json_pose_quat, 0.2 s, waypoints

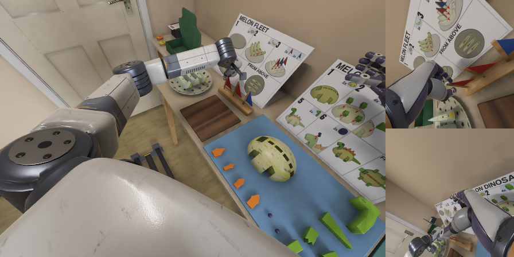R 601 -141 349, 30 95 -4, 95 -30 3, 96, tips 15 -12 123, 21 106 124, 4 106 125, -13 107 122, -28 104 102. L 729 216 106, 19 29 -94, -93 35 -8, 6, tips 15 -32 124, 15 -62 125, 6 -44 74, -10 -40 66, -22 -39 59. Base. Camera 111 37 559, 48 30 -83, 53 -85 0
{"right": {"position": [0.601, -0.141, 0.349], "rotation": [0.402, -0.576, -0.432, -0.566], "gripper": 0.096, "thumb": [0.015, -0.012, 0.123], "index": [0.021, 0.106, 0.124], "middle": [0.004, 0.106, 0.125], "ring": [-0.013, 0.107, 0.122], "little": [-0.028, 0.104, 0.102]}, "left": {"position": [0.729, 0.216, 0.106], "rotation": [0.164, -0.565, 0.806, 0.068], "gripper": 0.006, "thumb": [0.015, -0.032, 0.124], "index": [0.015, -0.062, 0.125], "middle": [0.006, -0.044, 0.074], "ring": [-0.010, -0.040, 0.066], "little": [-0.022, -0.039, 0.059]}, "base": [0.000, 0.000, 0.000]}

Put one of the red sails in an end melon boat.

{"left": {"gripper": 0.002, "thumb": [0.015, -0.036, 0.124], "index": [0.016, -0.058, 0.125], "middle": [0.006, -0.043, 0.074], "little": [-0.021, -0.039, 0.060]}}
